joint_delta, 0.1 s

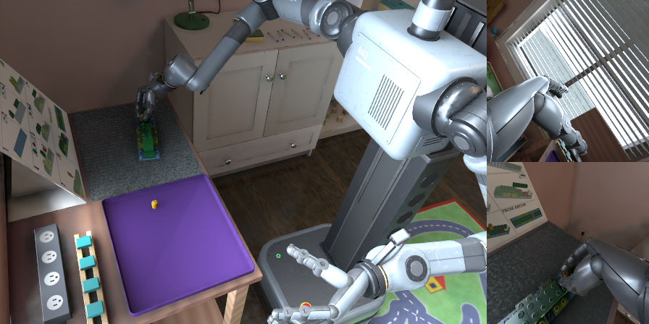R joints 25 82 -60 98 31 -44 135, 580 -474 61, 36 29 -89, 35 -92 -16, 1, tips 17 33 123, 24 57 124, 6 45 63, -14 43 56. L joints -31 32 1 129 -25 -11 150, 498 320 296, 78 -62 2, -62 -78 8, 96, tips 17 13 122, 29 -106 123, 6 -107 125, -18 -107 121. Torso joints 648. Base. Camera 731 543 849, -34 -63 -70, -92 38 10

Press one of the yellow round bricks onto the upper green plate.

R502506502507507496497499t508531486i498474486m500500500r500500500 L500500501500500500500500
